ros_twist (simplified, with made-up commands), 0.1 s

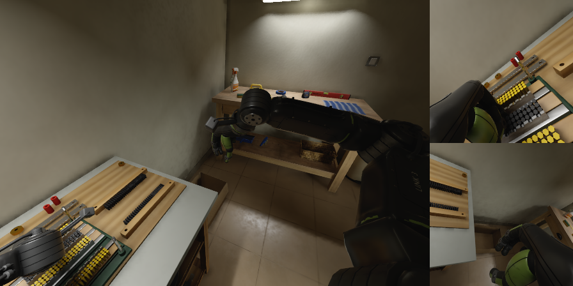R 467 -285 262, -1 0 -100, 100 0 -1, 30, tips 15 24 124, 24 69 125, 6 69 125, -10 40 66, -21 39 59. L 546 254 62, 20 14 -97, -79 -57 -24, 0, tips 21 -44 80, 17 -47 124, 6 -44 74, -10 -40 66, -22 -39 60. Base. Camera 101 -45 590, 73 -42 -54, -50 -87 0

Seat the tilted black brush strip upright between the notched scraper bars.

right_twist: {linear: {x: 0.000, y: 0.000, z: 0.000}, angular: {x: 0.00, y: 0.00, z: 0.00}}
right_gripper: {position: 0.030}
right_thumb: {thumb_x: 0.000, thumb_y: 0.000, thumb_z: 0.000}
right_index: {index_x: 0.000, index_y: 0.000, index_z: 0.000}
right_middle: {middle_x: 0.000, middle_y: 0.000, middle_z: 0.000}
right_ring: {ring_x: 0.000, ring_y: 0.000, ring_z: 0.000}
right_little: {little_x: 0.000, little_y: 0.000, little_z: 0.000}
left_twist: {linear: {x: 0.001, y: -0.001, z: -0.007}, angular: {x: 0.00, y: 0.00, z: 0.00}}
left_gripper: {position: 0.000}
left_thumb: {thumb_x: 0.000, thumb_y: 0.000, thumb_z: 0.000}
left_index: {index_x: 0.001, index_y: -0.009, index_z: -0.004}
left_middle: {middle_x: 0.000, middle_y: 0.000, middle_z: 0.000}
left_ring: {ring_x: 0.000, ring_y: 0.000, ring_z: 0.000}
left_little: {little_x: 0.000, little_y: 0.000, little_z: 0.000}
cmd_vel: {linear: {x: 0.000, y: 0.000}, angular: {z: 0.00}}
